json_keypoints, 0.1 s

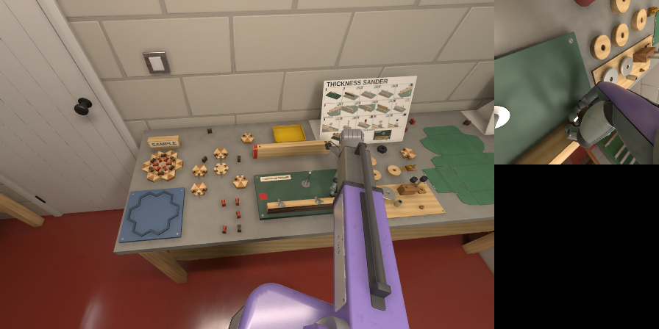R 566 17 48, -71 24 -66, 33 -72 -62, 10, tips 15 27 122, 15 69 123, 6 34 82, -9 31 77, -18 32 68. Base. Camera 27 196 829, 57 20 -80, 33 -94 0
{"arm": {"points": [651.6, -11.5, 127.2, 561.4, 28.1, 57.2, 571.2, 6.7, 38.8], "thumb": [15.0, 26.6, 122.3], "index": [14.8, 69.2, 122.8], "middle": [6.3, 34.0, 82.1], "ring": [-9.0, 31.3, 77.4], "little": [-17.6, 31.7, 68.1]}, "base": [0.0, 0.0, 0.000]}

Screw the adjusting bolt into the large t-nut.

{"arm": {"points": [653.5, -16.8, 122.4, 562.5, 25.2, 55.1, 570.5, 7.9, 38.3], "thumb": [15.0, 32.6, 122.2], "index": [14.8, 65.2, 122.8], "middle": [5.8, 36.5, 86.8], "ring": [-9.0, 31.4, 77.3], "little": [-18.2, 32.4, 71.1]}, "base": [0.1, -0.2, 0.000]}
